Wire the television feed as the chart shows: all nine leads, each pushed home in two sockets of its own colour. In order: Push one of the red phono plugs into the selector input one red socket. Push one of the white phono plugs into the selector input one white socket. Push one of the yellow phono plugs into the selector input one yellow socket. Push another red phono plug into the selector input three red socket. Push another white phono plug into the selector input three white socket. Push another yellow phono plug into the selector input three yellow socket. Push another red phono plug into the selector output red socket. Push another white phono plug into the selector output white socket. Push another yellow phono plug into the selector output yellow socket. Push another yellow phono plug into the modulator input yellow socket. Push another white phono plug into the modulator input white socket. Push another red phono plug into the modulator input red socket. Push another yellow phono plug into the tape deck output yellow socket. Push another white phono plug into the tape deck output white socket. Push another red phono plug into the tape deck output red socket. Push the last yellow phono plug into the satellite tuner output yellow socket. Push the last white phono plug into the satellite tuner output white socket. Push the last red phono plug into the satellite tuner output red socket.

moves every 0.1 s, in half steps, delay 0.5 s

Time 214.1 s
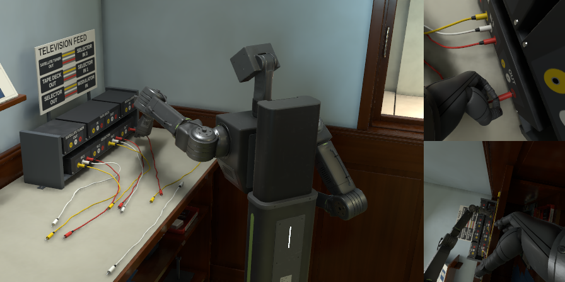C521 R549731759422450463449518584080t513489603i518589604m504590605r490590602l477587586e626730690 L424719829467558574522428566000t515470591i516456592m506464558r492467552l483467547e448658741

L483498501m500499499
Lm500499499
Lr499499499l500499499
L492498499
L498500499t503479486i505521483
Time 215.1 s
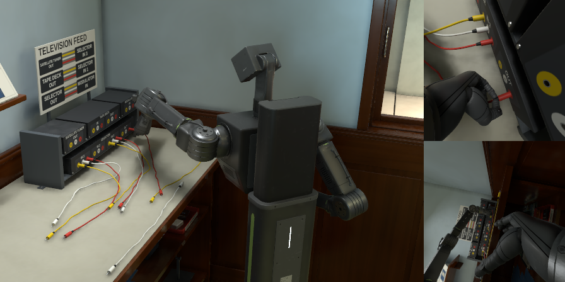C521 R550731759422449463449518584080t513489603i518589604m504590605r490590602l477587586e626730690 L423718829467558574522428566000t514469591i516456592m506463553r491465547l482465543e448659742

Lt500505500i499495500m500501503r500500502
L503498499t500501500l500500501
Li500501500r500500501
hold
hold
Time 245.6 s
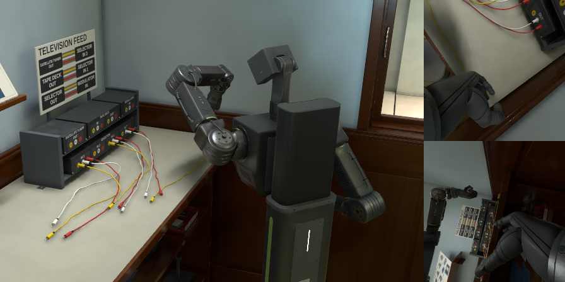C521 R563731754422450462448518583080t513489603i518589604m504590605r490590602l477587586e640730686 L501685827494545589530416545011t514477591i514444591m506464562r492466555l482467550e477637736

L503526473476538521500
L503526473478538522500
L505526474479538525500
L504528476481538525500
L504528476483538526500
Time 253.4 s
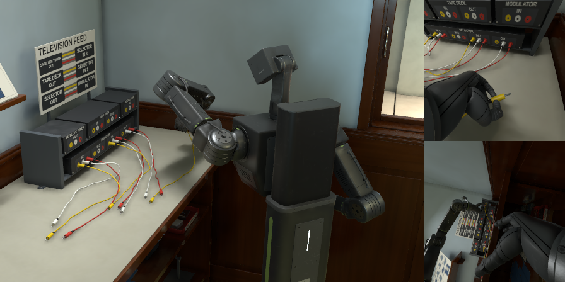C521 R563731754422450462448518583080t513489603i518589604m504590605r490590602l477587586e640730686 L475708813507581558588468535001t515472591i515452592m506464557r492465550l482466545e466641731

L415496488514456484500m500499499
L415498488514458484500t501495498i501505498m500499498r500499499l500500499
L415500490516458484500
L415504495518456485500r500499498
L417508497518456485500m500500499
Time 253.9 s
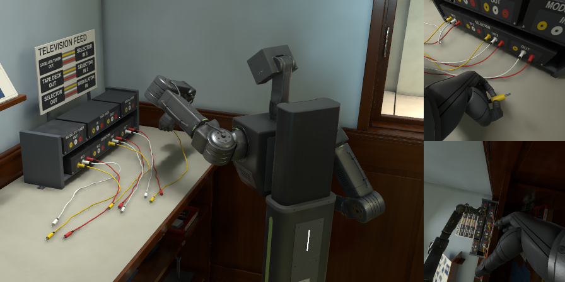C521 R563731754422450462448518583080t513489603i518589604m504590605r490590602l477587586e640730686 L456707811500577563567453557001t515472591i515452592m506464557r492465550l482466545e459644727

L419516502519456487500
L423528508519458487500
L433540511518464491500
L446548511513474494500
L463546511507484498500
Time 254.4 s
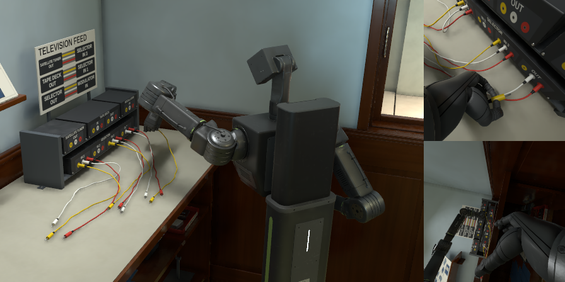C521 R563731754422450462448518583080t513489603i518589604m504590605r490590602l477587586e640730686 L439707810488571570541439568001t515471590i516453592m506463555r492464549l482466544e454648723

L477540507
L489528502
L496516501t500497499i501504498
Li501503498m500500501r500501501
Li500503498m500500502r500501502l501500501
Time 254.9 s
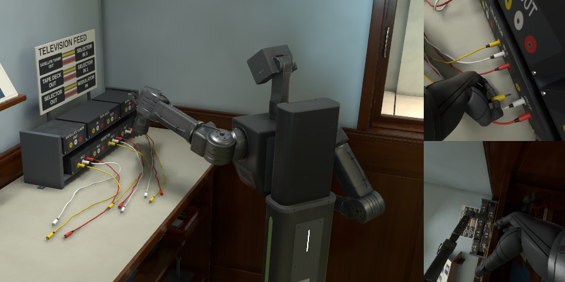C521 R562731754422450462448518583080t513489603i518589604m504590605r490590602l477587586e640730686 L424714812476564573517429569001t515471590i516453592m506463554r492464548l482466544e452656725

hold
hold
hold
hold
hold
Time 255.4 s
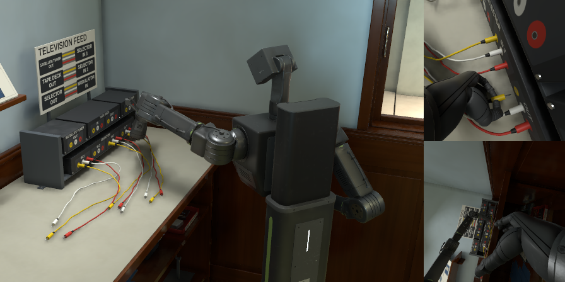C521 R563731754422450462448518583080t513489603i518589604m504590605r490590602l477587586e640730686 L421719813474564572516429568002t515472590i516452592m506463555r492465549l482466544e453660727

L503498499
hold
hold
L494496498
L489496496
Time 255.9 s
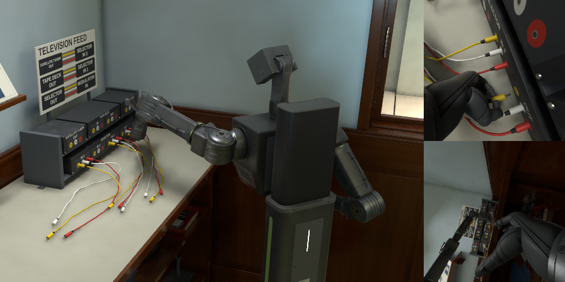C521 R563731754422450462448518583080t513489603i518589604m504590605r490590602l477587586e640730686 L421719813474564572516429568002t515472590i515452592m506463556r492465550l482466545e453660727

L486498497
L487498500
L489498501
L491498501
L493498502
L494498500
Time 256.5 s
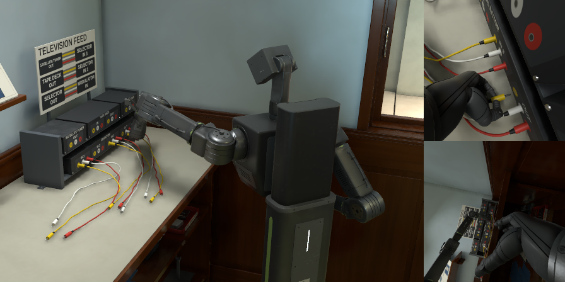C521 R563731754422450462448518583080t513489603i518589604m504590605r490590602l477587586e640730686 L420719813474564572516429568002t515472590i515452592m506463556r492465550l482466545e453661727

hold
hold
hold
L500498500
Lt501496498i501505498m500501501r500500501l500500501
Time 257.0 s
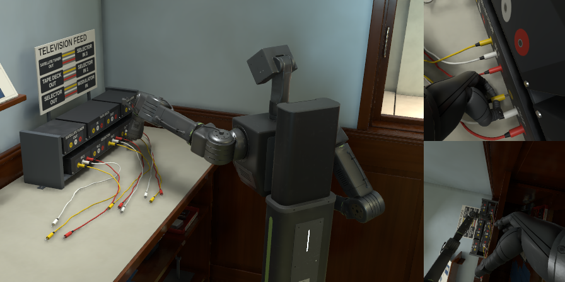C521 R563731754422450462448518583080t513489603i518589604m504590605r490590602l477587586e640730686 L418719814474564572516429568002t515472590i515452592m506463556r492465550l482466545e453662728

L502498501501494498500t501493497i501507496m500501500r500500499l500501500
L501498503501488498500t501492497i502508496m500500498r500499498l500500499
L499498502t501492497
L497498501r500499498l500499498
L493498502m500499498
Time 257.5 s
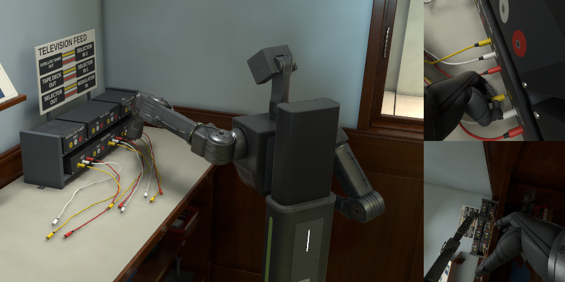C521 R563731754422450462448518583080t513489603i518589604m504590605r490590602l477587586e640730686 L417719814474564572516429568002t514472590i515452592m506463556r492465550l482466545e453662728

L491498501t501491496i500509495
L489498502500500500500t502489495i501511494r500500499
Lt503488494i502512493
Lt503486493i503514492
Lt503485491i503515490l500499499
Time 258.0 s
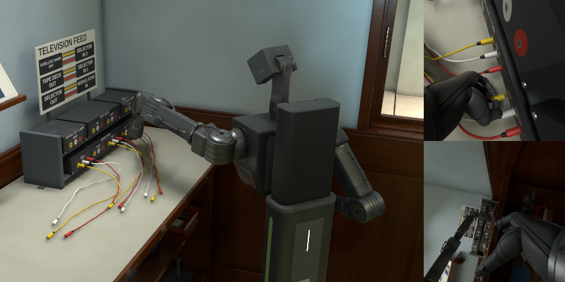C521 R563731754422450462448518583080t513489603i518589604m504590605r490590602l477587586e640730686 L417718814471564571512429569000t514471590i517453592m506463554r492464548l482466544e455663730

Lt503484491
L496500499i503516490
hold
hold
hold
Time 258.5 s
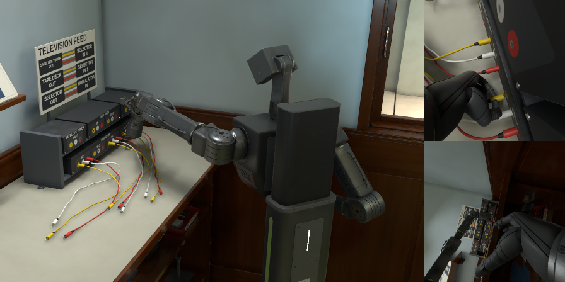C521 R563731754422450462448518583080t513489603i518589604m504590605r490590602l477587586e640730686 L416718815471564571512429569000t513470590i515453592m506462553r492464547l482465543e456664731

L498498499t504480488i504519486
L501498498t505480487
Lt504486491i503514490m500501502r500500501l501501502
Lt502497497i500502497m500502506r500501503l501503503
Lt501505500i499493499m499500507r500502507l500501505
Lt501507501i499491500m499499506r500501504l500501506
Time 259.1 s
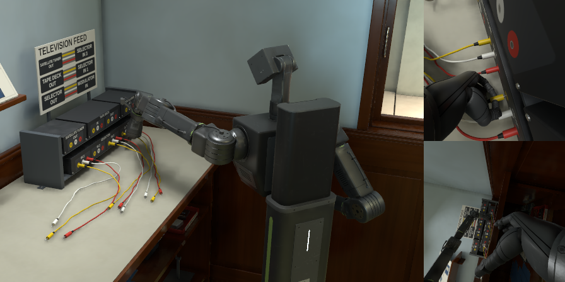C521 R563731754422450462448518583080t513489603i518589604m504590605r490590602l477587586e640730686 L416718815471564571512429569000t513470590i516453592m506462553r492464547l481464542e456664731

Lt501507501i499491500m500500502
Lt500504501i499496501m500500502r500500502l501501502
Lt500501500r500501502l500500501
L503498499m500500502r500501502
L509498497502502507500i500501500r500500502
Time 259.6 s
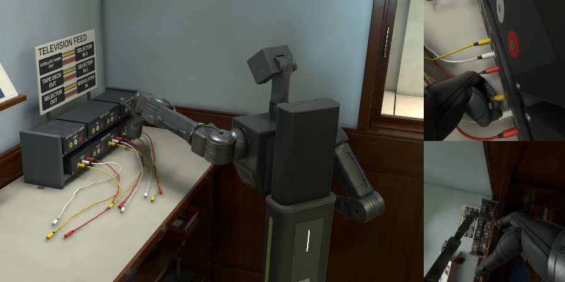C521 R563731754422450462448518583080t513489603i518589604m504590605r490590602l477587586e640730686 L416718815471564571512429569003t514472590i515450591m505463559r492466552l482467546e456664731

L517498493504504512500
L523500489505506516500
L525500489506506515500
L518500491505506510500
hold
hold
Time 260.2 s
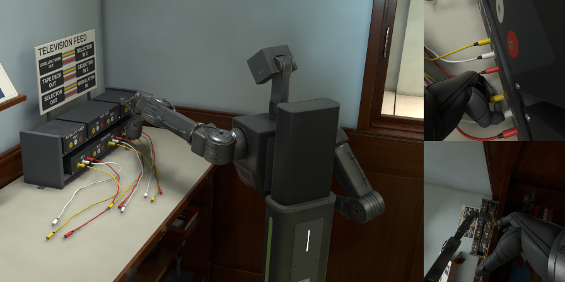C521 R562731754422450462448518583080t513489603i518589604m504590605r490590602l477587586e640730686 L416718815470564571513429569011t514477591i514444592m505463562r492467555l482467550e455663731

hold
hold
Lt500495500i500505500
hold
Li501505500
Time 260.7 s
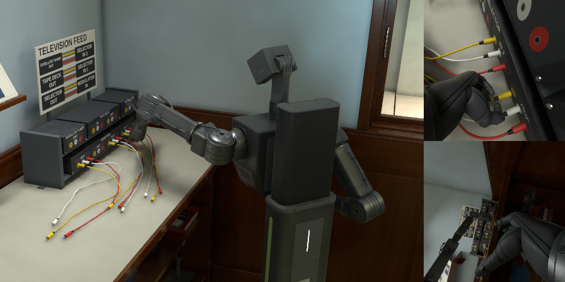C521 R563731754422450462448518583080t513489603i518589604m504590605r490590602l477587586e640730686 L420719813468558575522428566011t514477591i514444592m505463562r492466556l482467550e452659726

Li501505500
Lt500499500i501505500
Lt500499500i500505500
Lt500498500i500505500
Lt500496500i500505499
Lt500496500i500500499
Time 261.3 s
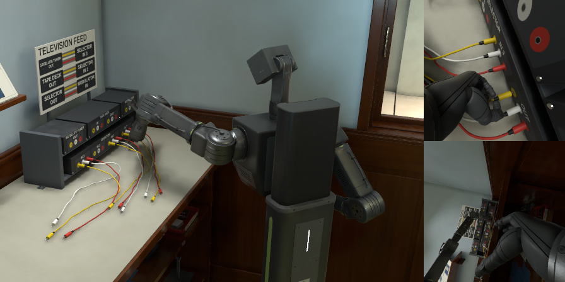C521 R563731754422450462448518583080t513489603i518589604m504590605r490590602l477587586e640730686 L420719813468558575522428566004t514473591i515449592m505463562r492466556l482467550e452659726

Lt500500499i500502499
Lt501492495i502509494m500500499r500500499l501500499
Lt503485490i504517489m500500497r500500497l501500498
Lt503479486i505520484
Lm500500497l500500498
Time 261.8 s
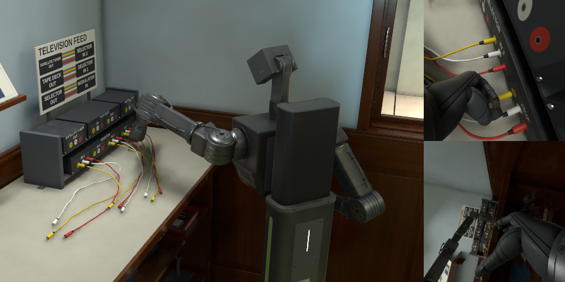C521 R562731754422450462448518583080t513489603i518589604m504590605r490590602l477587586e640730686 L420719813468558575522428566000t514470591i516455592m505463562r492466556l482467550e452659726

L498498499m500500497r500500498l500500498
L493498502i505520483r500500498
L489498502i505521483m500500497r500500498l500500498
L484498503
L482496502m500500498r500500498l500500498
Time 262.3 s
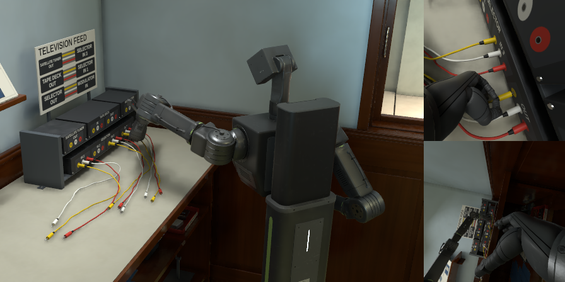C521 R563731754422450462448518583080t513489603i518589604m504590605r490590602l477587586e640730686 L420719813468558575522428566000t514469590i516455592m505463560r492466553l483467548e452659726

L480498502t504479486i505521482m500500498r500500498
L480496502
L478498501m500499498r500499498l500499498
L483498501
L485498501
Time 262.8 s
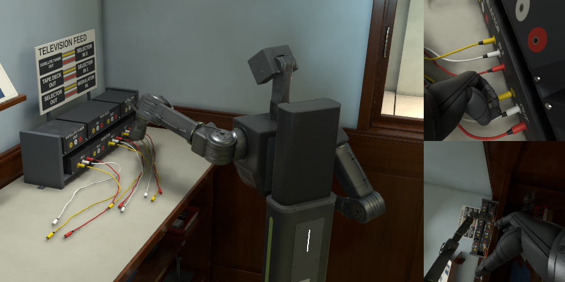C521 R563731754422450462448518583080t513489603i518589604m504590605r490590602l477587586e640730686 L419718814468558575522428566000t513469590i516455593m506463556r492466551l482467546e452660727

L489500501
L496500499r499499499l500499500
L501502498t504482488i505519484r499499500
Lt502491495i502509492m500501504r500500502l500501503
Lt501503499i500495497m500501507r500501504l501502506
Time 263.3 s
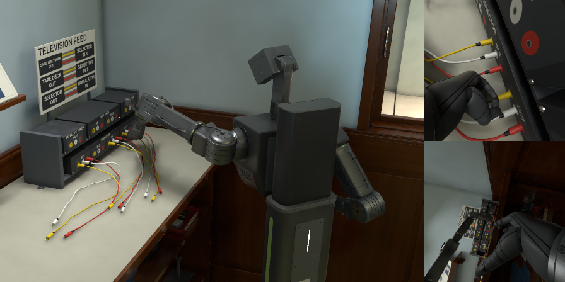C521 R563731754423449462448518583080t513489603i518589604m504590605r490590602l477587586e640730686 L418718814468559575522428566000t513468590i515455593m506462553r492466548l482466543e453660727

Lt501508501i499490499m500500506r500501507l500501504
Lt500510501i498489499m500500505l500501502
Lt500508501i498492501m500500504l500500501
Lt500503500i499496500r500500502l500500501
Ll500500501
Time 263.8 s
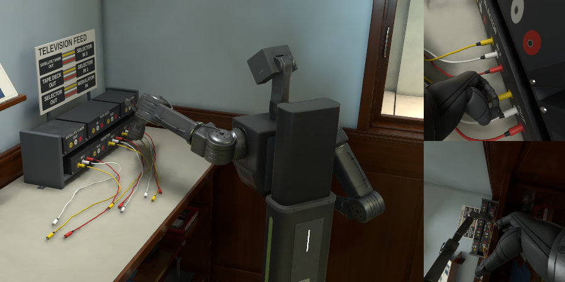C521 R562731754422450462448518583080t513489603i518589604m504590605r490590602l477587586e640730687 L418718814468558575522428566000t514469590i516454593m506463555r492465549l482466544e452660727

Lt500499500l500500501
hold
Ll501500501
hold
hold
L504486487i500500501l500500501
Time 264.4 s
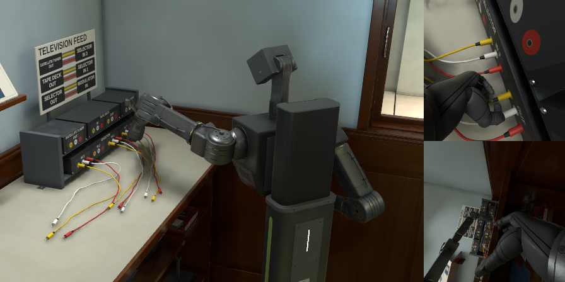C521 R562731754422450462448518583080t513489603i518589604m504590605r490590602l477587586e640730686 L418719814468558575522428566012t514477591i514443591m506463563r492466555l482467549e452660727

L510474476
L521454463500506500500
L534440456500512500500i500501500
L551424456500522500500
L568414460500528500500
L582408471500534500500
L591406480498536499500
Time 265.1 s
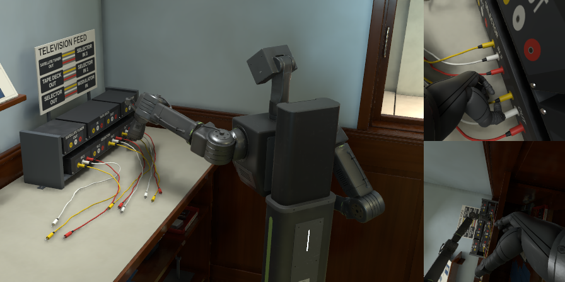C521 R562731754422450462448518583080t513489603i518589604m504590605r490590602l477587586e640730686 L419716812468558575522428565011t514477591i514444592m506463563r492466556l482467550e451658725

L591410486498536499500
L587414491498534499500
L580422493500530500500
L571432496500526500500
L560444497500522500500
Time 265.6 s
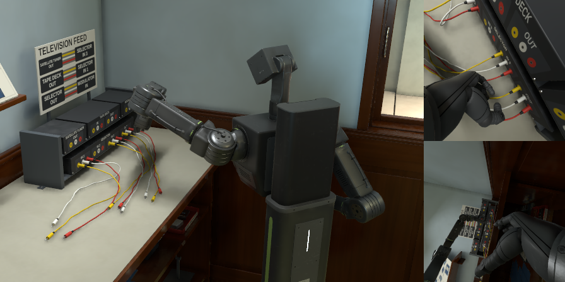C521 R562731754422450462448518583080t513489603i518589604m504590605r490590602l477587586e640730686 L431701804481558579533428561011t514477591i514444592m506463563r492466556l482467550e447648712

L547456499500516500500e514474496
L530472499500510500500
hold
hold
hold
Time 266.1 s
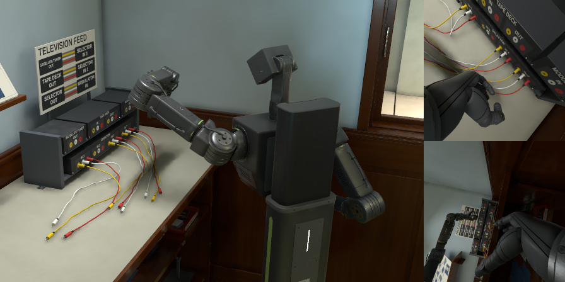C521 R563731754422450462448518583080t513489603i518589604m504590605r490590602l477587586e640730686 L448685802498558581545428552011t514477591i514444592m506463563r492466556l482467550e448640707

hold
R501498498 L503496499
R501492498e500492500 L503490497e500492500
R501482498e500482500 L501480498e500482500
R503470499e500470500 L501470498e500470500
R503460499e500460500 L501460498e500460500
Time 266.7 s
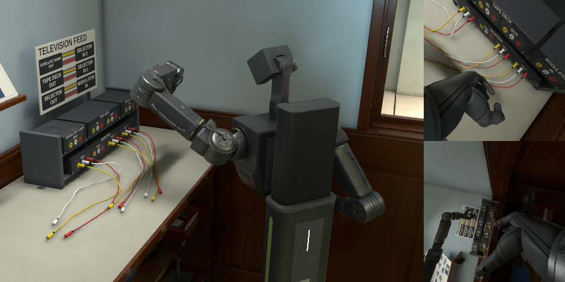C521 R562731754422450462448518583080t513489603i518589604m504590605r490590602l477587586e640730686 L452680803503558581548428550011t514477591i514444592m506463563r492466556l482467550e449637706

R503450499e500452500 L501450498e500452500
R501440498e502446501 L503440499e502446501
R501434498e503444499 L503432499e502442501
R500438500e502444501 L503436499e502444501
R500440500e500444500 L501438498e500444500
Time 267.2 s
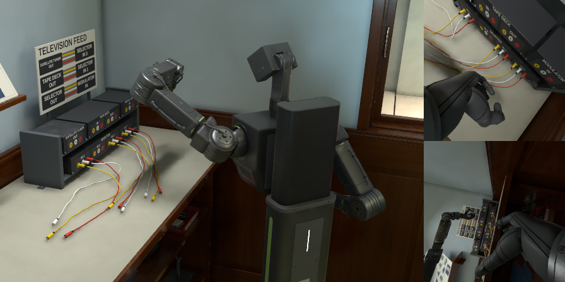C521 R563728754422450462448518583080t513489603i518589604m504590605r490590602l477587586e640728686 L452677803503558581548428550011t514477591i514444592m506463563r492466556l482467550e450634706

R500442500e500444500 L501442498e500444500
R501442498e500444500 L501442498e500444500
R501442498e500444500 L501442498e500444500
R503446499e500444500 L503444499e500444500
R503444499e500444500 L503444499e500444500
